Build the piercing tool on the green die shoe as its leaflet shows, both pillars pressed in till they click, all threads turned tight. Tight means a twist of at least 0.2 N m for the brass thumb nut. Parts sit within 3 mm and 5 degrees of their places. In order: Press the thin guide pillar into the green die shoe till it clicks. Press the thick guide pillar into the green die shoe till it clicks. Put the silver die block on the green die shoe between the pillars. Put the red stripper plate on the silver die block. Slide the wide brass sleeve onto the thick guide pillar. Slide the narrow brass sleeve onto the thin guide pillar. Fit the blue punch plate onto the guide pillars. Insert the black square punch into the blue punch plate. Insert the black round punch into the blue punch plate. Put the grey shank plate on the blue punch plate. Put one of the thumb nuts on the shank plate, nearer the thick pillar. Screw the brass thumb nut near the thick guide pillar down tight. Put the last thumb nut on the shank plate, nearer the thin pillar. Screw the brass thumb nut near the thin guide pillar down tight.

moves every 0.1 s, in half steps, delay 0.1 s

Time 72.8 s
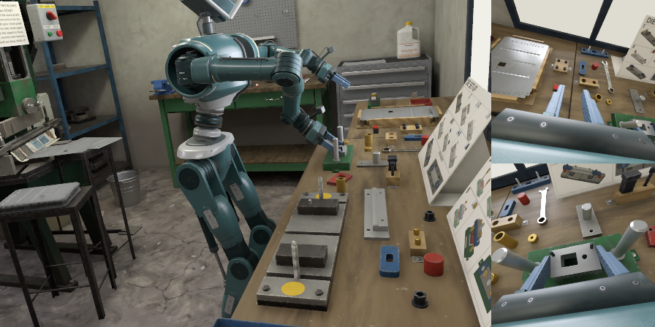C518 R570613614575562477471500404084e523532569 L596569692576559474468500405032e519531771

hold
hold
R500502500
R500506500e498516499
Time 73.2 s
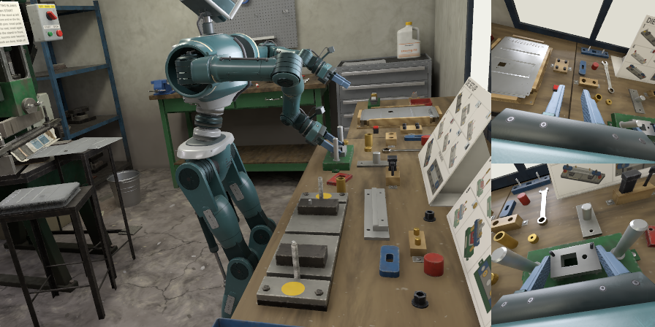C518 R570614614575561477471500404084e523533568 L596569692576559474468500405032e519531771

hold
hold
hold
R500502500502500499513
hold
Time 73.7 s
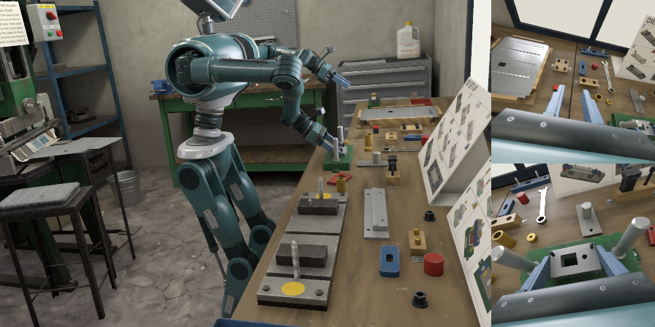C518 R570614614575561477471500404084e523534568 L596569692576559474468500405032e519531771

hold
hold
hold
hold
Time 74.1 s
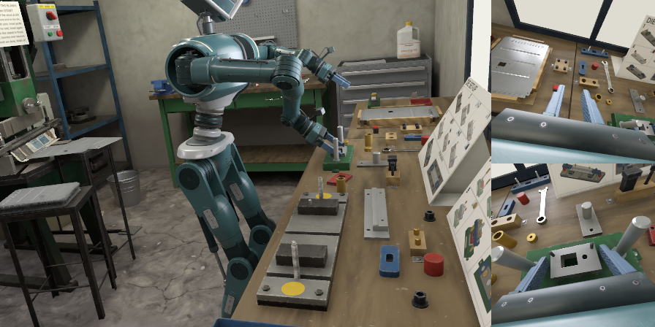C518 R570614614576561477471500404097e523534568 L596569692576559474468500405032e519531771

R492488502
R480474504500500500505
R452458501500504500500
R425448492501510502500
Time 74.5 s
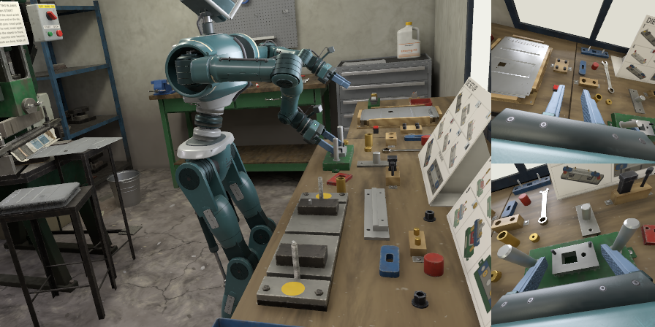C518 R565609615575561476470501405102e523532567 L596569692576559474468500405032e519531771

R406464475501514504500
R404488454502518506500
R416504430502518506500
R437510410502520506500e470498438
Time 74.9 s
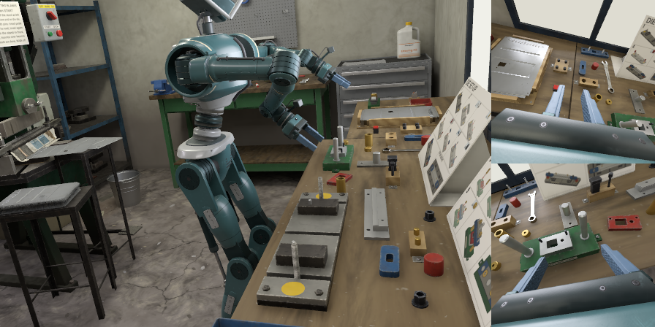C518 R546605606570564469459501409102e520531559 L596569692576559474468500405032e519531771

R471512396502520506500e461482428
R503510391502520506500e445486416
R528510394502520506500e430504406
R542510399502518506500e427514417
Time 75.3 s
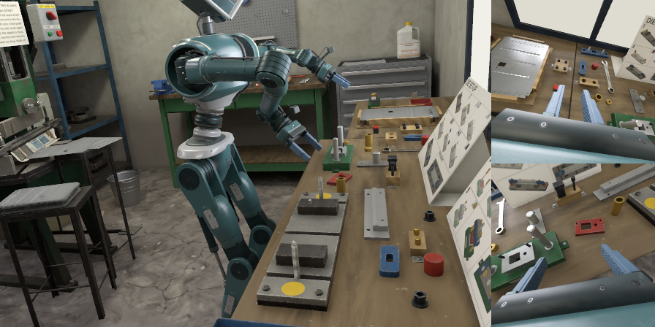C518 R545607583562568461446500416102e508530542 L596569692576559474468500405032e519531771

R543506417503516503500
R537504440502512501500
R524502468501506502500
R511500487
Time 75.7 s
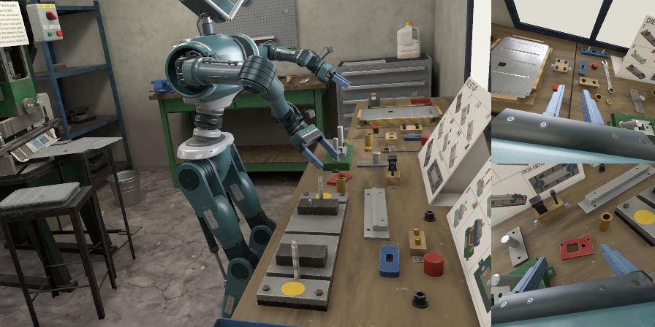C518 R552608570557570456439500421102e501530534 L596569692576559474468500405032e519531771

R503500495500502500500
hold
R500500500
hold
R500502500
R507512496e495514495
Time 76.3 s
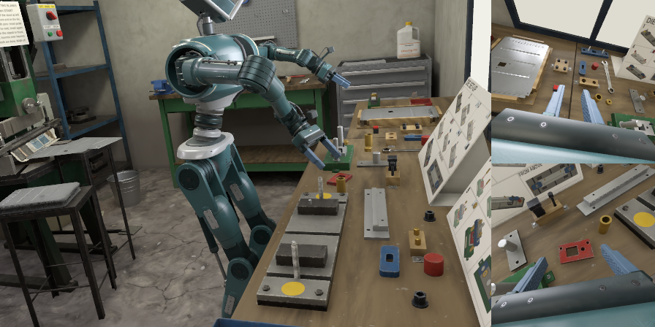C518 R553608569557570456438500421102e500529534 L596569692576559474468500405032e519531771

R514526490e490532494
R518538482499498498500e490532494
R521544479
R522544483
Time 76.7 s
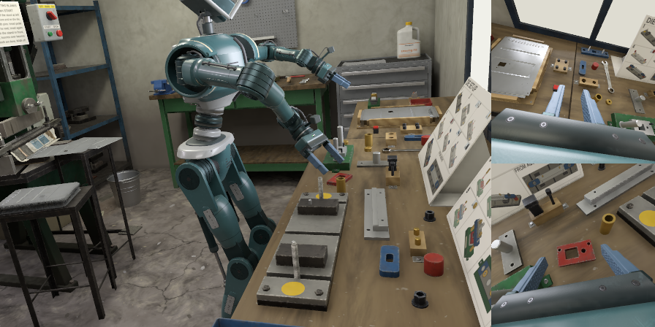C518 R556615566557569456439500421102e499536533 L596569692576559474468500405032e519531771

R519540486
R512524492
R503508497
hold
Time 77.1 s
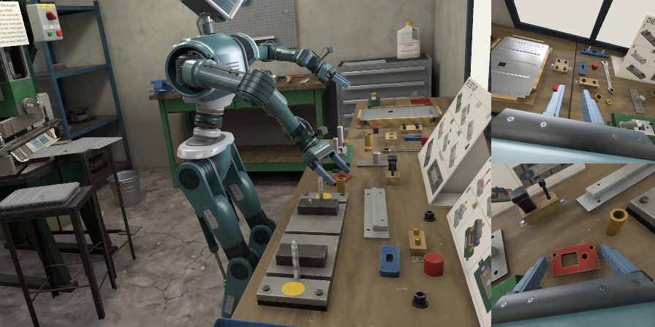C518 R559621564558569456439500421102e500539534 L596569692576559474468500405032e519531771

R500498500500500500460
R500498500500500500460
R500500500500500500460
R500500500500500500460
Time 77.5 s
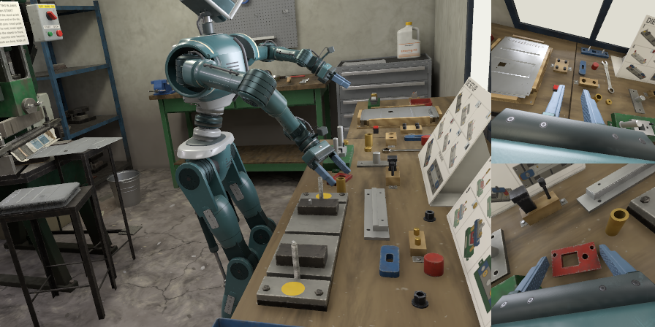C518 R559621564558569456439500421088e500538534 L596569692576559474468500405032e519531771

R500500500500500500460
R500500500500500500490
R500500500500500500490
R500500500500500500490
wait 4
R501484502
R501462504
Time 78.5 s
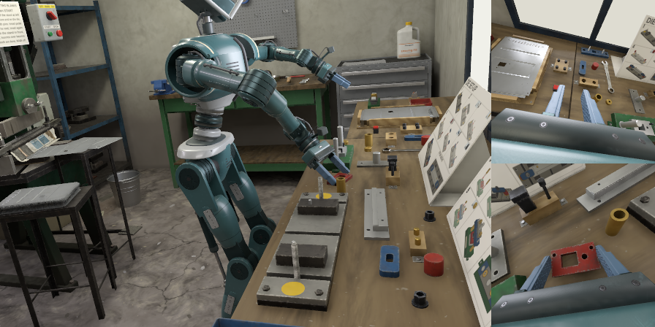C518 R559621564557569456439500421084e500538534 L596569692576559474468500405032e519531771

R504432515500494500500
R506412529500488500500
R509404539499486498500
R510408543500486500500
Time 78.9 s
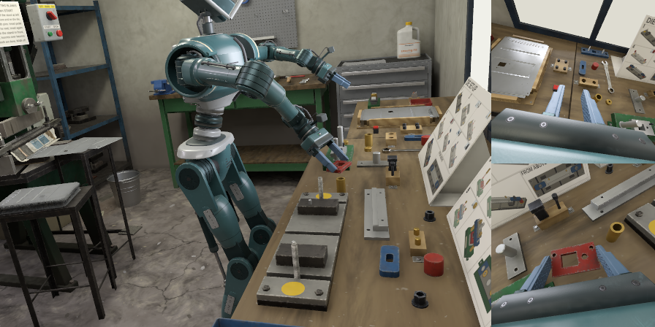C518 R560606568560569460444500417084e499529532 L596569692576559474468500405032e519531771

R512412551500486500500e512446511
R513418561500486500500e521450521
R514434573498486501500e532462533
R518452584499486498500e541476542
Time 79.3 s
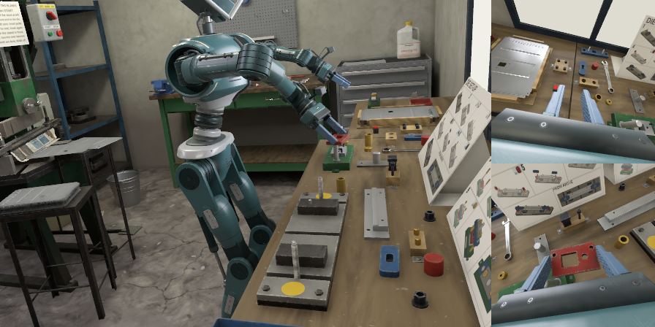C518 R562588580563570466453500412084e503518536 L596569692576559474468500405032e519531771

R520476594499484498500e552492558
R521496598500484500500e553504562
R519514598500486500500e555514570
R518528595502486499500
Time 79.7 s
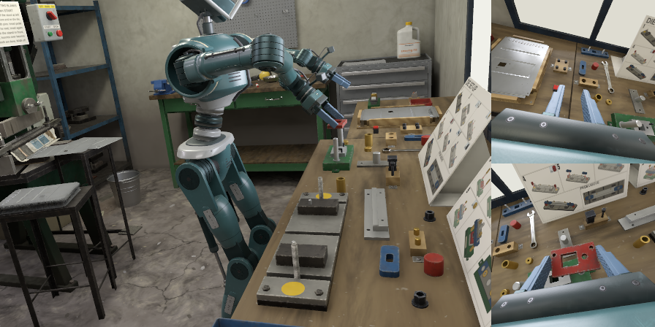C518 R567584600567569473463500407084e514519549 L596569692576559474468500405032e519531771

R515550575502488499500
R510574549500492500500
R505574524
R500560508
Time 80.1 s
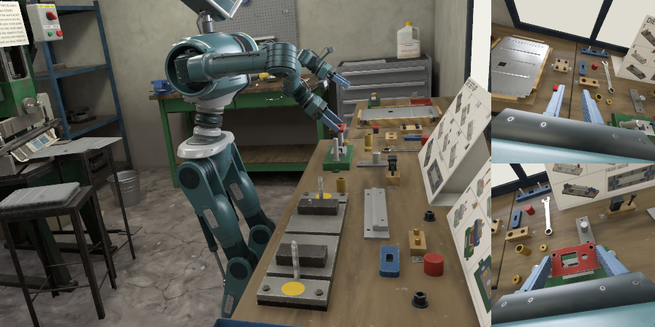C518 R570596614569569478469500405084e520528560 L596569692576559474468500405032e519530771

R498536501
R498516501
R500504500
hold
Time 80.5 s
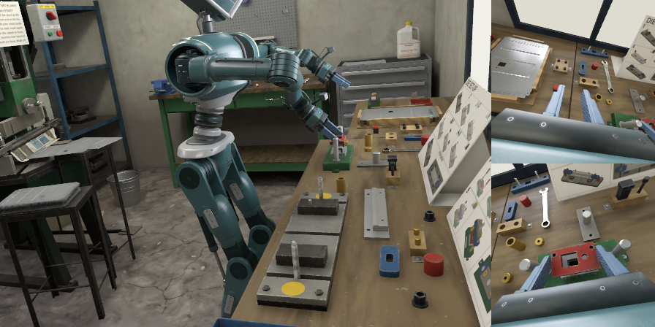C518 R570603615569569478470500405084e520532561 L596569692576559474468500405032e519530771

hold
R499502498499498498500
R497508497
R497510497
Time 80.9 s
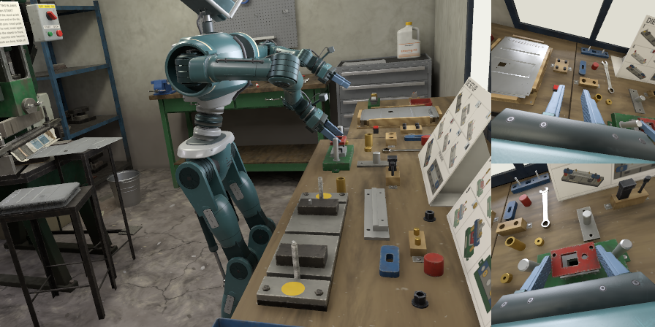C518 R570604614569569479470500404084e520532560 L596569692576559474468500405032e519530771

R499508498
hold
R498502501
hold
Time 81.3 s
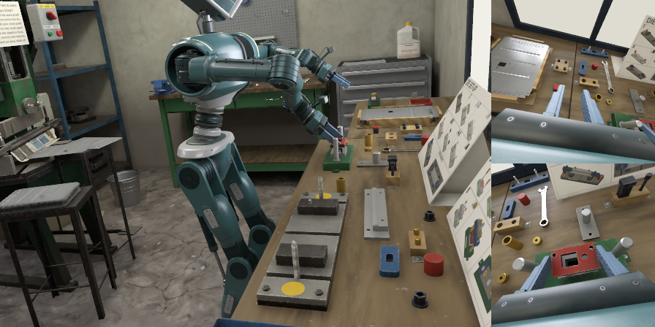C518 R569606614569569479470500405084e520533560 L596569692576559474468500405032e519530771

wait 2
R501500502502500499500
R501504502
R500508500
R498512501
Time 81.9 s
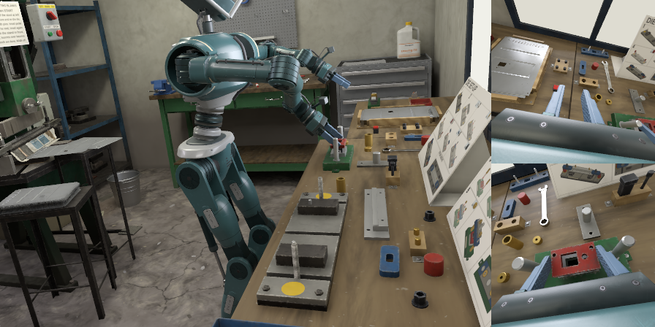C518 R569607614569569479470501405084e520534560 L596569692576559474468500405032e519530771

hold
R500502500
hold
R500498500
R500498500
R500506500
